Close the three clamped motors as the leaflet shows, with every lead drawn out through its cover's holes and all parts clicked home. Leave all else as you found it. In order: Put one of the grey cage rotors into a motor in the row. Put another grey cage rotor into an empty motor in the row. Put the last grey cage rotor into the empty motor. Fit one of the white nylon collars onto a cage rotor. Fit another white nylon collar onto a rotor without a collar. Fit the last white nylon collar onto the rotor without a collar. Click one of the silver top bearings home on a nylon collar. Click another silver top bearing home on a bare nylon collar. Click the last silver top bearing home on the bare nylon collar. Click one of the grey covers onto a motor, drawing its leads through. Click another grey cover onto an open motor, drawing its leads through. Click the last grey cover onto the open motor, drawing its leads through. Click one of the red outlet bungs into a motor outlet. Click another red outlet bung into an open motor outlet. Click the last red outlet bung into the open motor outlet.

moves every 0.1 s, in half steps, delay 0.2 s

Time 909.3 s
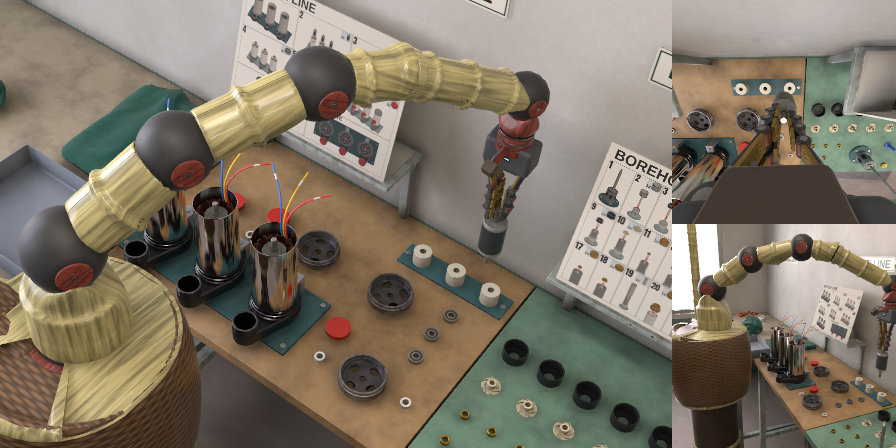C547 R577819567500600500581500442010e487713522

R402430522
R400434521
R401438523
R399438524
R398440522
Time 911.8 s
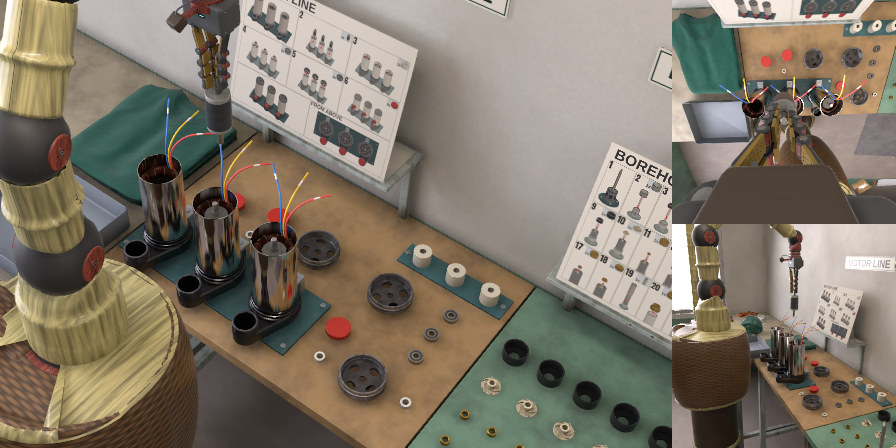C547 R441773593501600501580500440010e408660503

R396530514498502501500
R408542512
R433558507
R459562504
R481548499
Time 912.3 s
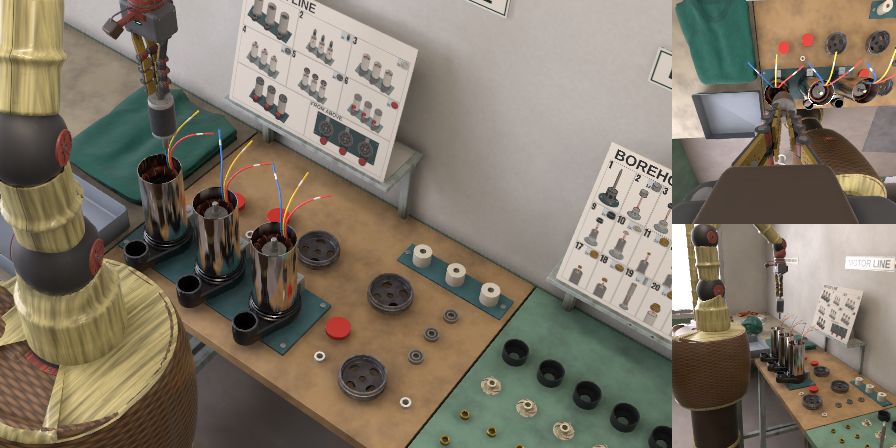C547 R415786598501600500580499440009e403661508

R492528498501500502500
R498508497
hold
hold
hold
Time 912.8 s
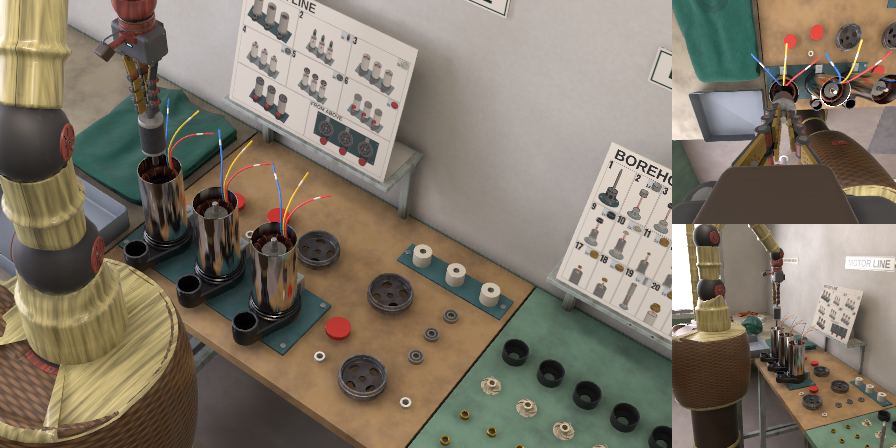C547 R413793598500600500580500440009e403663512

R499492498
hold
R503492496
hold
hold
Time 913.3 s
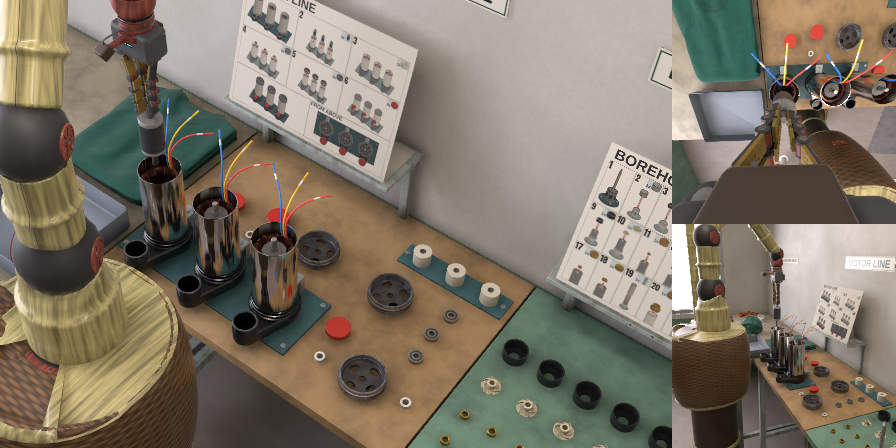C547 R413793598500600500580500440009e403663513

hold
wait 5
R503500496502500499500
R503510496503500496500
R502528495
R500542496
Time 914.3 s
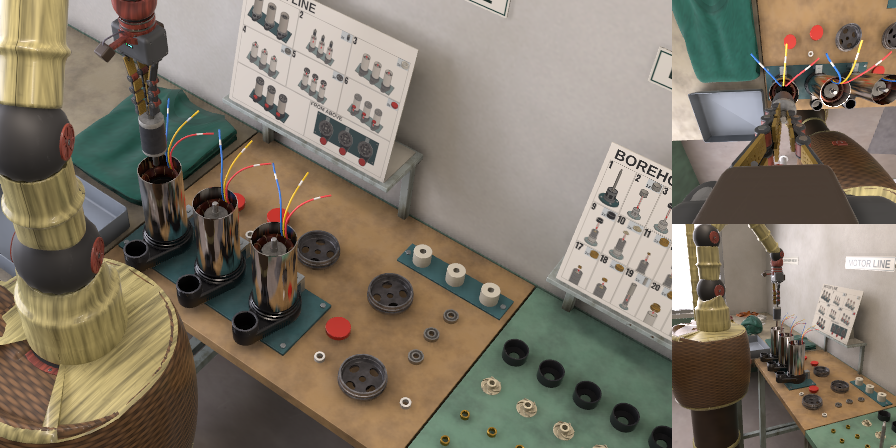C547 R413794598501600501580500439009e403664513

R500554496
R501558497
R500560496
R500558496
R500554496
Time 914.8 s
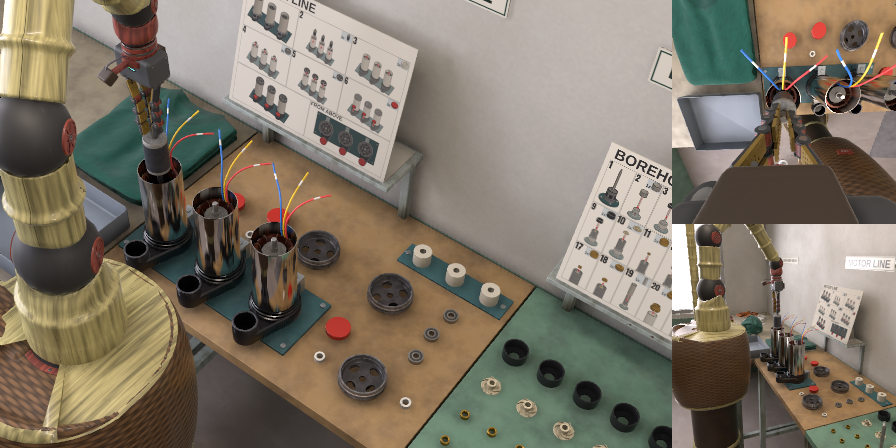C547 R414809598502600501580499440009e404669523

R500546496
R502538495
R500528496
R500526496
R500524496
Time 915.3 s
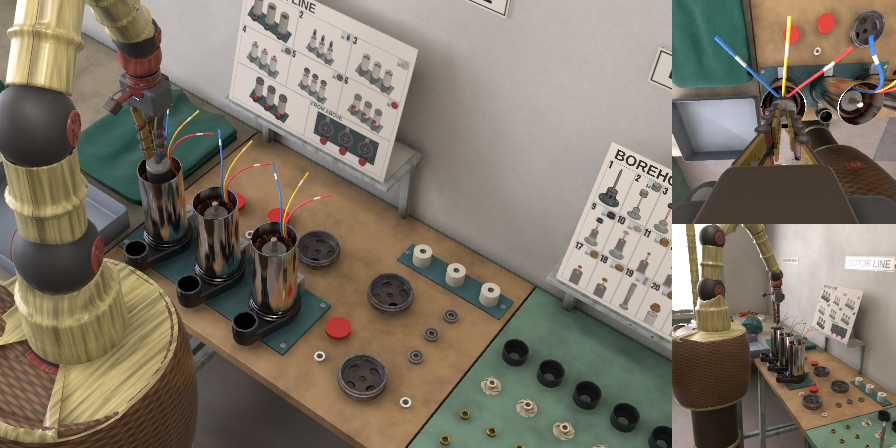C547 R414825598502600501580499439009e405675531

R500524496
R500524496
R501520497
R501514497
R500504496
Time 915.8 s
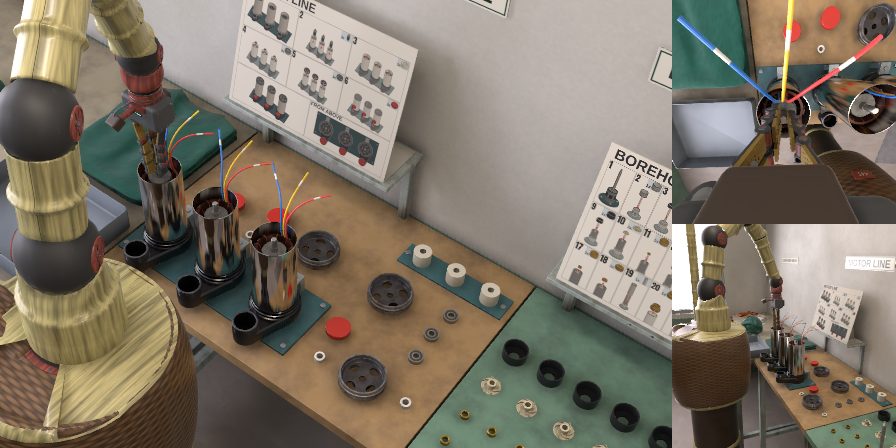C547 R414834598502600501580499439009e405680537

hold
hold
R500496496500500500500
R501490497
hold
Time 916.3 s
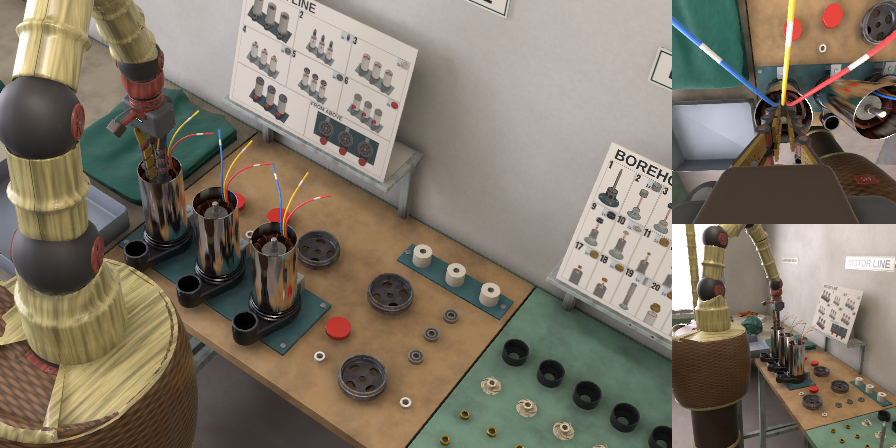C547 R414836598502600501580499439009e406680538

hold
hold
R501498497500500500518
hold
hold
hold
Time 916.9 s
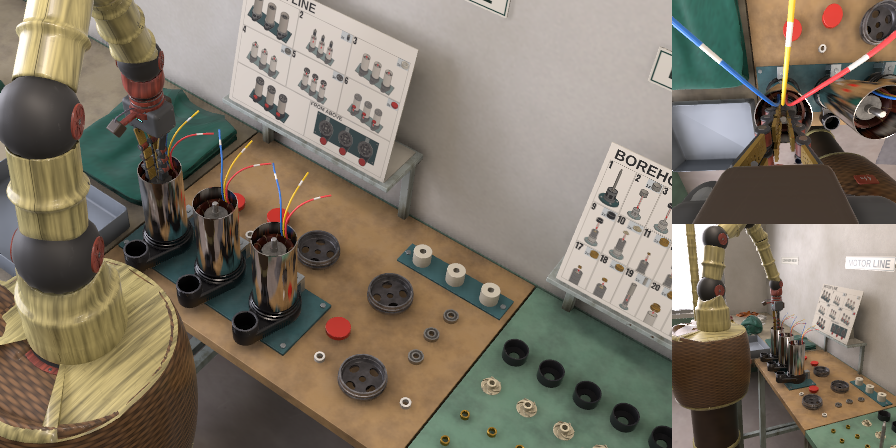C547 R414836598502600501580499439009e406680538

hold
hold
R500496496
R500488496
R500480496
